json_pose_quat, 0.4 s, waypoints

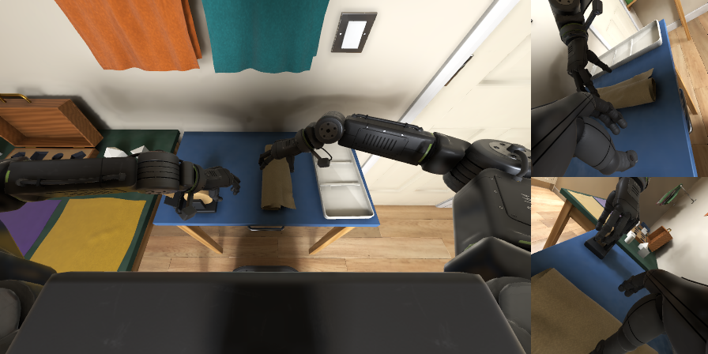R 445 -36 875, 0 14 -99, 4 99 14, 81, tips 17 -10 104, 20 88 104, 6 90 105, -9 34 56, -18 32 51. L 344 109 887, 0 0 -100, -57 82 0, 30, tips 13 -18 104, 20 -61 105, 5 -60 105, -9 -34 55, -18 -32 50. Base. Head 0 58. Camera 122 0 1337, 53 0 -85, 0 -100 0
{"right": {"position": [0.445, -0.036, 0.875], "rotation": [0.001, -0.021, -0.997, -0.072], "gripper": 0.081, "thumb": [0.017, -0.010, 0.104], "index": [0.020, 0.088, 0.104], "middle": [0.006, 0.090, 0.105], "ring": [-0.009, 0.034, 0.056], "little": [-0.018, 0.032, 0.051]}, "left": {"position": [0.344, 0.109, 0.887], "rotation": [0.000, 0.297, -0.955, 0.001], "gripper": 0.030, "thumb": [0.013, -0.018, 0.104], "index": [0.020, -0.061, 0.105], "middle": [0.005, -0.060, 0.105], "ring": [-0.009, -0.034, 0.055], "little": [-0.018, -0.032, 0.050]}, "base": [0.000, 0.000, 0.000], "head": [0.002, 1.013]}

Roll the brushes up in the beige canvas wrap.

{"right": {"position": [0.446, -0.038, 0.865], "gripper": 0.052, "thumb": [0.012, 0.007, 0.105], "index": [0.020, 0.067, 0.105], "middle": [0.005, 0.070, 0.105], "ring": [-0.008, 0.033, 0.057], "little": [-0.018, 0.033, 0.051]}, "left": {"middle": [0.005, -0.061, 0.105], "little": [-0.018, -0.033, 0.049]}}
